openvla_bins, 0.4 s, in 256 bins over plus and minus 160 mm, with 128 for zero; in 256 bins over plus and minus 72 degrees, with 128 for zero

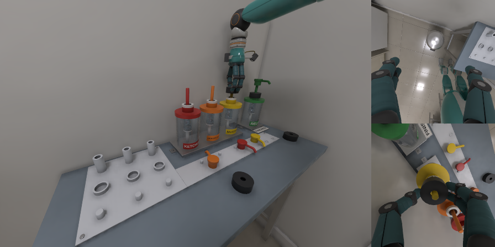R 205 -157 541, 1 93 37, 1 37 -93, 45, tips 0 -30 145, 12 31 146, -12 31 146. L -475 -58 -52, 0 91 41, 71 -28 64, 126, tips 0 75 145, 12 -74 147, -12 -74 147. Base. Head -45 24. Camera 295, 0 -91 -41

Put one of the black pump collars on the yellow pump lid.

128 135 132 128 128 128 59 128 128 128 128 128 128 128 128 128 128 128 128 128 128 128 255 128 128 128 128 128 128 128 128 128 128 128 128 128 128
